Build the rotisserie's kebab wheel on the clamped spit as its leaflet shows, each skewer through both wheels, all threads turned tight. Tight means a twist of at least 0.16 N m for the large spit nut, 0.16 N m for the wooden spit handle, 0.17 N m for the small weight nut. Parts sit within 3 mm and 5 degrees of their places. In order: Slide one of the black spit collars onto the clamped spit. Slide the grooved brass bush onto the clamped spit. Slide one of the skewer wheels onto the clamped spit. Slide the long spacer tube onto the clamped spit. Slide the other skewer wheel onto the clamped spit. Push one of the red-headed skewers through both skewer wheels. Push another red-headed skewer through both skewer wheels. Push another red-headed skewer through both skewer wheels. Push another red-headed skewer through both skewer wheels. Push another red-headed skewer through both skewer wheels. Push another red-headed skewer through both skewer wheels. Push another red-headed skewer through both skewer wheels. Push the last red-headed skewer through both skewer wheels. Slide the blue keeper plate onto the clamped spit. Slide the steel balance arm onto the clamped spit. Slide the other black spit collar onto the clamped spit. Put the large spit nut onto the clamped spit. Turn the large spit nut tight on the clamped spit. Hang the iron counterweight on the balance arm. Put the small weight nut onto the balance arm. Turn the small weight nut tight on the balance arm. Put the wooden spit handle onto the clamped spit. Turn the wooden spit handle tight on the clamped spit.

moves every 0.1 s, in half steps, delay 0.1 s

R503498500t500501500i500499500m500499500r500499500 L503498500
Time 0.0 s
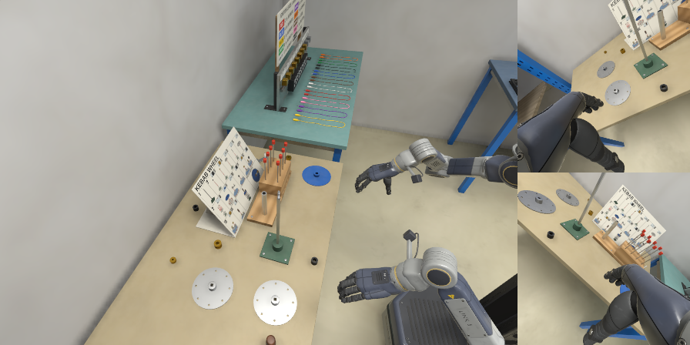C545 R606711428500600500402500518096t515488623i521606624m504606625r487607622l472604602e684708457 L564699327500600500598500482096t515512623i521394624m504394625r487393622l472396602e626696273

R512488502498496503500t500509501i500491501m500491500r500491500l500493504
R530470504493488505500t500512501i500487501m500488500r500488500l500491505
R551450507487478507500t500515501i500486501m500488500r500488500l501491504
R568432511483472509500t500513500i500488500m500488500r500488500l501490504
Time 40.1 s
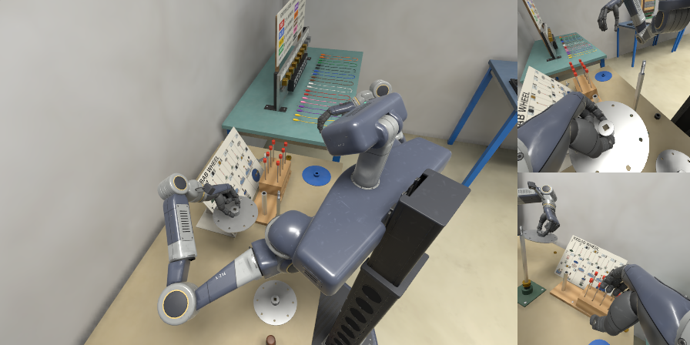C545 R565668470468591473406474523050t515514624i521580625m504579626r488580622l472582609e639693457 L473684394544587476452500412013t515474624i515435626m507455563r490457556l478458551e444674313

L545410556501508498500e475444580
L540420550501506498500e483454576
L533432542500504500500
L523450529500502500500
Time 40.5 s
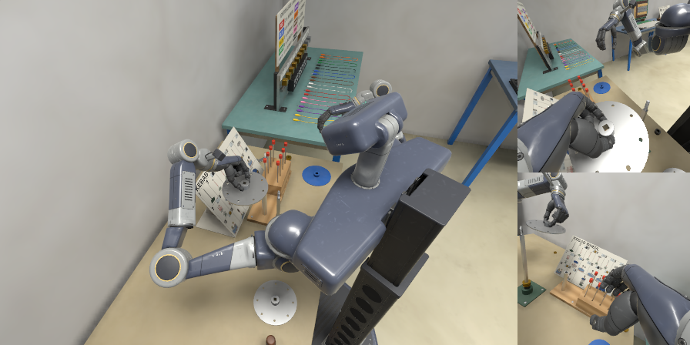C545 R565668470468591472406474523050t515514624i521580625m504579626r488580622l472582609e639693457 L483664408542587474447500415013t515474624i515435626m507455563r490457556l478458551e438659334

L516466518501502498500
L508480506
L503492500
hold
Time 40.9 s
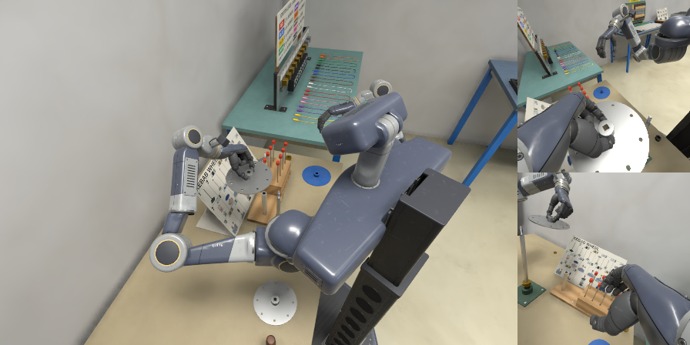C545 R565668470468591472406474523050t515514624i521580625m504579626r488580622l472582609e639693457 L485660410542587474446500416013t515474624i515435626m507455563r490457556l478458551e438656338

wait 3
L500498497
hold
hold
L501496496
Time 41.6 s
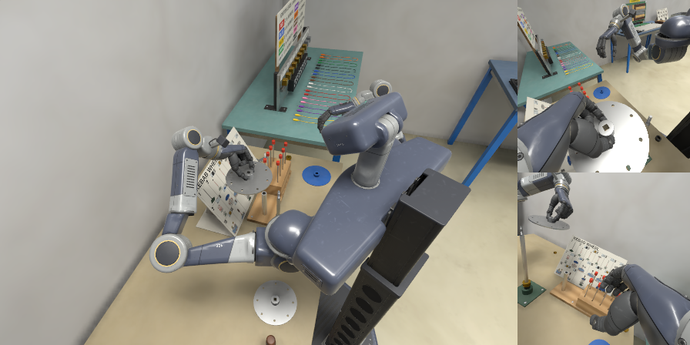C545 R565668470468591472406474523050t515514624i521580625m504579626r488580622l472582609e639693457 L485660410542587474446500416013t515474624i515435626m507455563r490457556l478458551e438657338

hold
L504496495
L520496488
L540498476e501498483
L559500465e502498476
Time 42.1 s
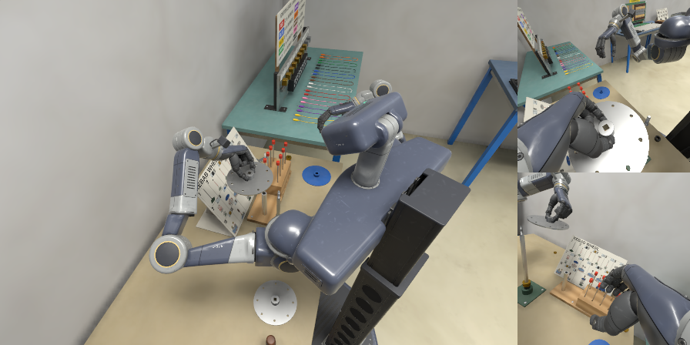C545 R565668470468591472406474523050t515514624i521580625m504579626r488580622l472582609e639693457 L486660409542587474446500416013t515474624i515435626m507455563r490457556l478458551e438657337

L569500458500498503500e503494474
L572498458e502494476
L567500461e501498486
L552500470e500500490
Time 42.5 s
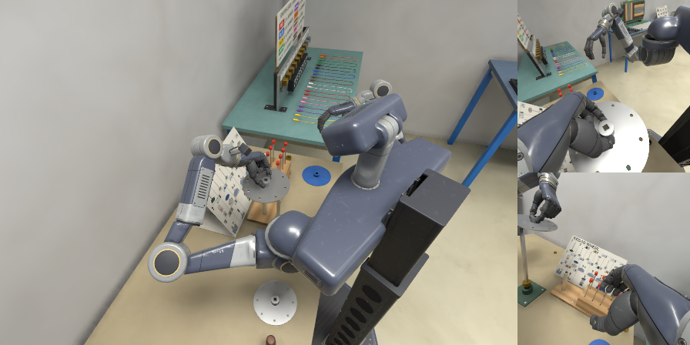C545 R565668470468591472406474523050t515514624i521580625m504579626r488580622l472582609e640693457 L501661401541587474447500415013t515474624i515435626m507455563r490457556l478458551e438656331

L535500479e500496490
L516504490
L504512495
L500518497
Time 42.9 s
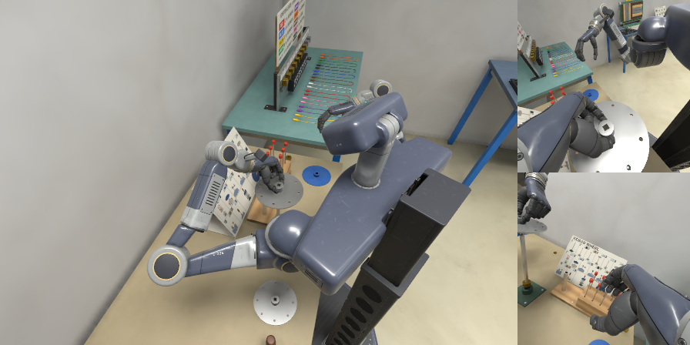C545 R565668470468591472406474523050t515514624i521580625m504579626r488580622l472582609e639693457 L509663396541587474447500415013t515474624i515435626m507455563r490457556l478458551e438656329

L500524497
L500530497
L501538498
L501550498502500501500e503530490
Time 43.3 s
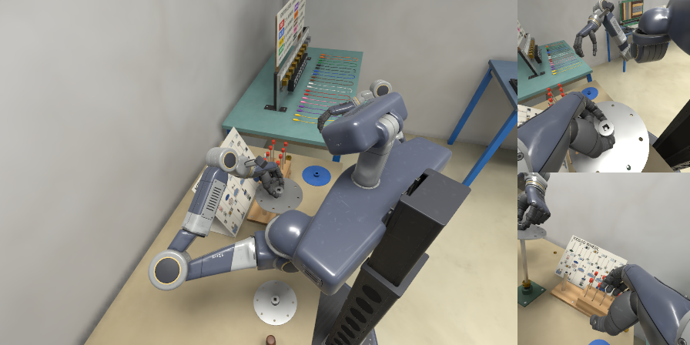C545 R565668470468591472406474523050t515514624i521580625m504579626r488580622l472582609e639693457 L509668396542587474447500415013t515474624i515435626m507455563r490457556l478458551e438660328

L498562499e505534481
L500578497e508548481
L500590497e510558477
L500596497e514558476
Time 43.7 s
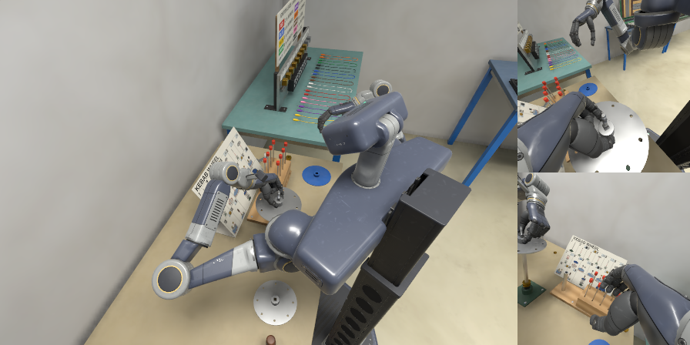C545 R565668470468591472406474523050t515514624i521580625m504579626r488580622l472582609e639693457 L509683396541587474447500415013t515473624i515435626m507455563r490457556l478458551e440669325

L500596497e517554475
L500594497e520552475
L500594497e522550476
L500594497e523546480
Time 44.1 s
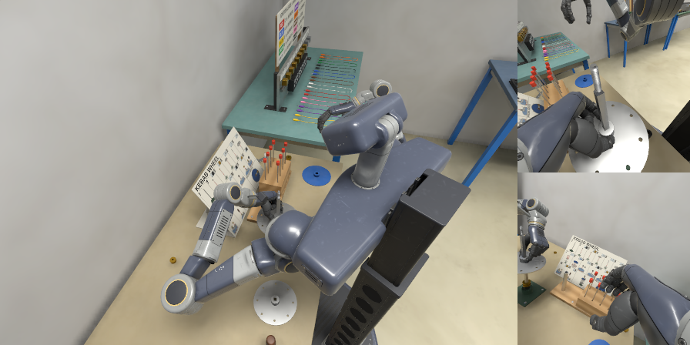C545 R565668470468591472406474523050t515514624i521580625m504579626r488580622l472582609e639693457 L509705396542587474447500415013t515473624i515435626m507455563r490457556l478458551e443682319

L500592497e522542482
L500576497e520534485
L500558497e515524491
L500538497e509514495
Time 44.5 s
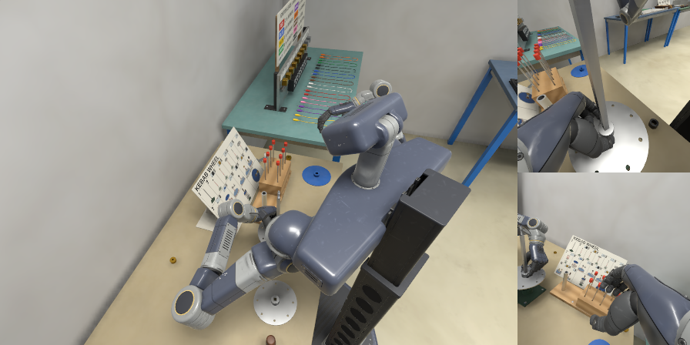C545 R565668470468591472406474523050t515514624i521580625m504579626r488580622l472582609e639693457 L509725396542587474447500415013t515473624i515435626m507455563r490457556l478458551e449691315

L500524497e507510495
L500514497e504506498
L500508497e502502501
Le500500503
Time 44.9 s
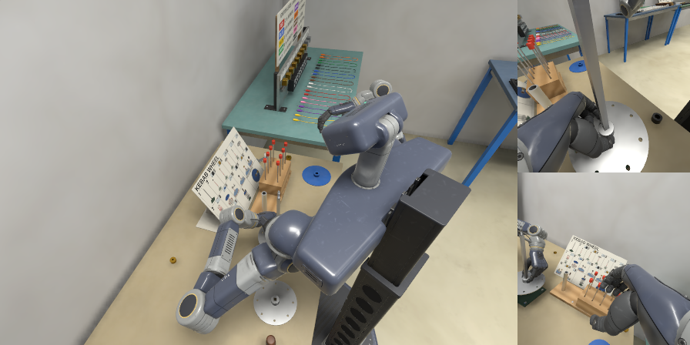C545 R565668470468591472406474523050t515514624i521580625m504579626r488580622l472582609e639693457 L509732396541587474447500415013t515473624i515435626m507455563r490457556l478458551e451694314

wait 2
L501500498t501490497i501510497
L500498497t500499500i500500501
L500496497t500501500i500498500
L498492499t500503500i500498500
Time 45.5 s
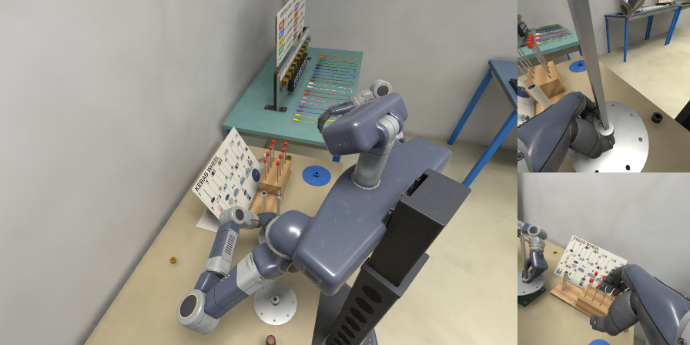C545 R565668470468591472406474523050t515514624i521580625m504579626r488580622l472582609e639693457 L509732396541587474447500415015t515474624i515433626m507455563r490457556l478458551e451694314

L491476505t500504500i500497499
L480458515t500507500i500492499m500500502r500501502l500501501
L470444535500496500500t500509500i500489500m500500506r500503503l501503503e474472536
L464434555500492500500i500492500r500502506l500502505e468464553
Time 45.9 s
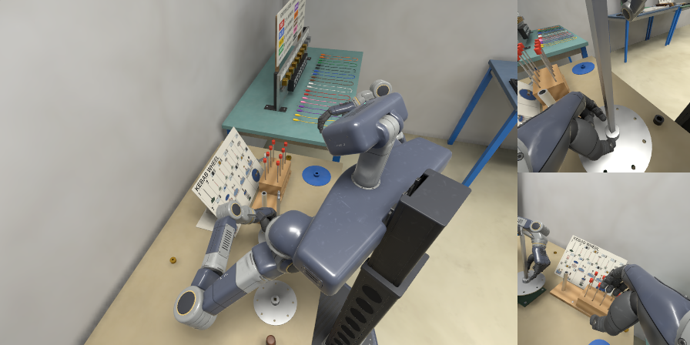C545 R565668470468591472406474523050t515514624i521580625m504579626r488580622l472582609e639693457 L506726399541588475447500415024t515480624i515427625m507455564r490458557l478459552e449693316

L463432575498490499500t500503500i500497500m500500506r500501504l500501503e466464568
L462438590500486497500t500501500m500501505r500500503l500500502e472464577
L460448598501484498500m500501505r500500502l500499503e478466579
L460462598501484498500r500500502e484470577
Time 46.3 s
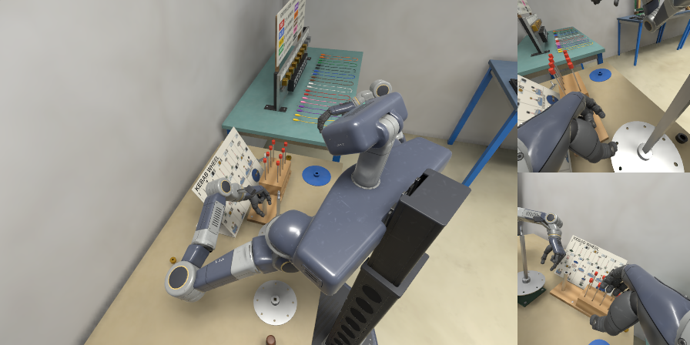C545 R565668470468591472406474523050t515514624i521580625m504579626r488580622l472582609e639693457 L497712417544587478455500411031t515485624i515422625m507456572r490460562l478461556e442684330

L466490588500484500500r500500502
L471516574500486500500r500500502l501500501
L480526551501490498500r500500502
L488524528501494498500
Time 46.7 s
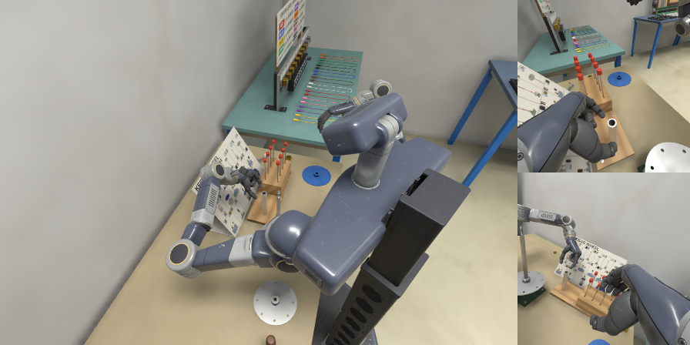C545 R565668470468591472406474523050t515514624i521580625m504579626r488580622l472582609e639693457 L490711436547586482465500406031t515485624i515422625m507456574r490460565l478460558e440681345

L494514511l500501501
hold
hold
hold
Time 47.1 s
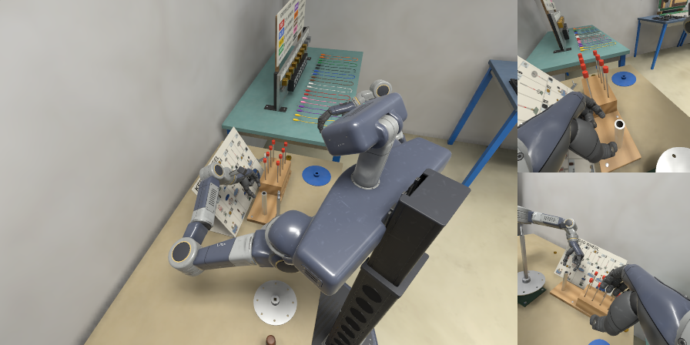C545 R565668470468591472406474523050t515514624i521580625m504579626r488580622l472582609e640693457 L489714439548586483466500406031t515485624i515422625m507456574r490460566l478461559e441683348

L511518496t500496500i500505500
L522538495500500503500t500495500e504512498
L529546495t500495500i500505500e506516499
L528546494t500499500i500502500e507520498
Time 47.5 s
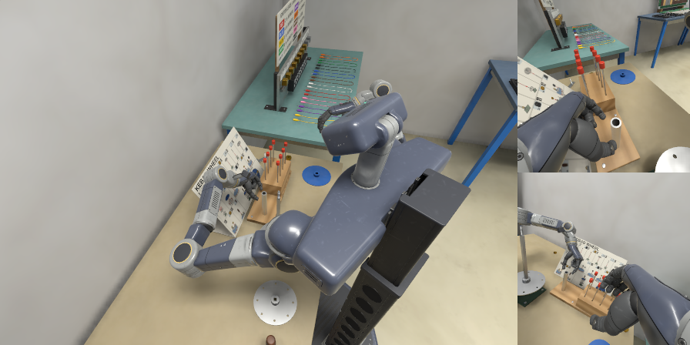C545 R565668470468591472406474523050t515514624i521580625m504579626r488580622l472582609e639693457 L493721438547587483466500406025t515481624i515426625m507456574r490460566l478461560e442685348

L523538493t501494499i501507499m500500499r500500499l501500499
L515526494t500498500i500501500m499500500r500500501l501500500
L509514495t501494499i501506499r500499500
Lt500501500i500498500m500500501r500500501
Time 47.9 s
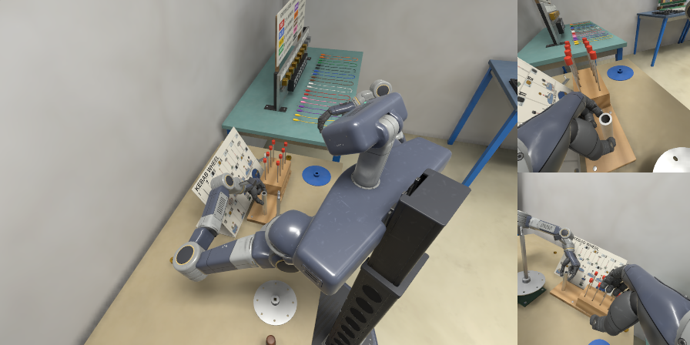C545 R565668470468591472406474523050t515514624i521580625m504579626r488580622l472582609e639693457 L497727437547587483466500406019t515477624i515430625m506457574r490460566l479461559e443689347

hold
hold
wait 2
L498498499
hold
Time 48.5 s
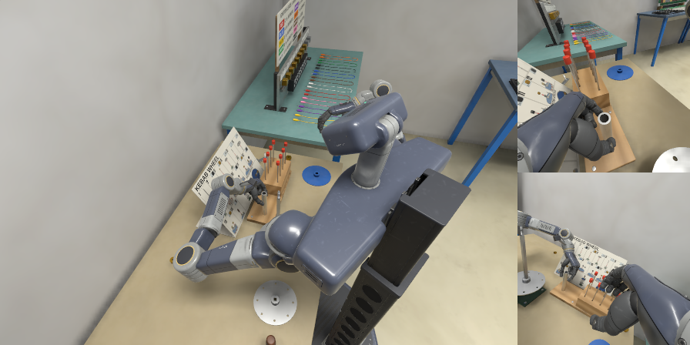C545 R565668470468591472406474523050t515514624i521580625m504579626r488580622l472582609e639693457 L497727437547587483466500406021t515478624i515428625m506457574r490460566l479461560e443689347

hold
hold
Lt500496500i500503500
hold
Li500503500
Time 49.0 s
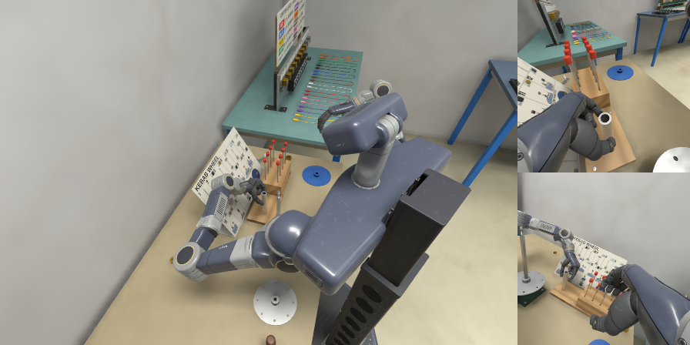C545 R565668470468591472406474523050t515514624i521580625m504579626r488580622l472582609e639693457 L496727438547587483466500406018t515476624i515430625m506457574r490460566l479461560e443689347

Lt500497500i500503500
Lt500497500i500503500
Li500503500
Lt499497500i499503500
L500498497t499497500i499503500
